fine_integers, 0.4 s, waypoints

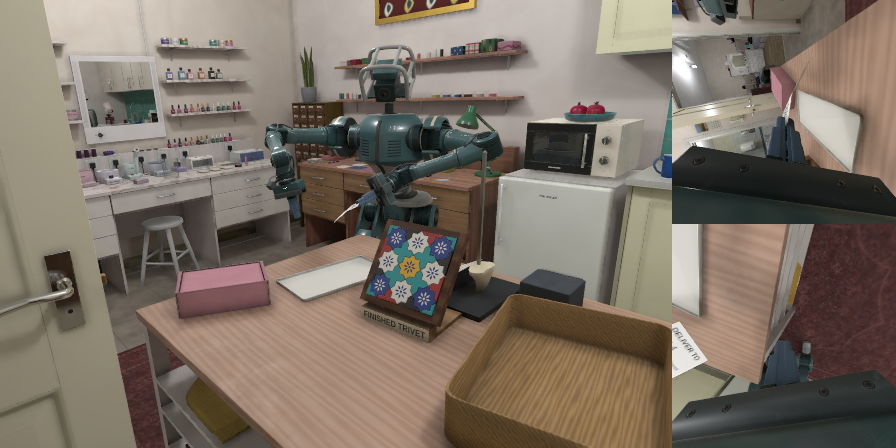R 539 -148 126, -4 24 -97, 15 -96 -24, 0. L 500 92 184, 85 -43 -31, -11 42 -90, 0. Base. Camera 1821 761 557, -83 -48 -29, -49 87 -4
53857,-14820,12572,-28903,-2233,320,0,50032,9206,18359,-7719,19034,-11248,21,0,0,0

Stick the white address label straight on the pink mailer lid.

53854,-14827,12590,-28893,-2233,321,0,50673,2040,18031,-6595,20069,-11719,0,-2,2,-1
